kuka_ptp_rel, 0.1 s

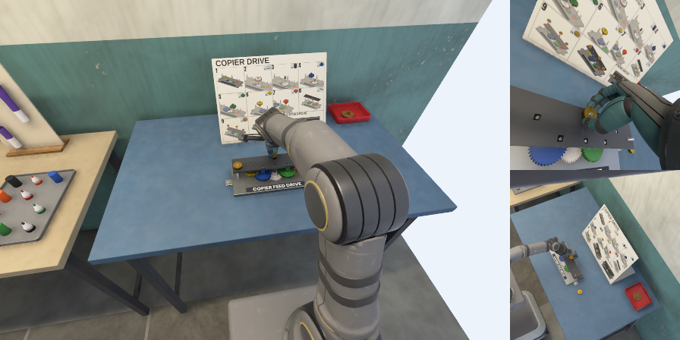R joints -12 13 -7 103 -29 35 52, 545 3 74, 0 1 -100, 89 -45 -1, 19, tips 13 24 104, 21 54 105, 6 56 105. Torso joints 440. Base. Head -9 47. Camera 19 146 573, 68 -11 -73, -16 -99 0

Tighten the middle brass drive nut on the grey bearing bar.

PTP_REL {A1 -1.76, A2 2.35, A3 -0.86, A4 -3.16, A5 -0.30, A6 5.63, A7 6.81}
GRIP(4.1)
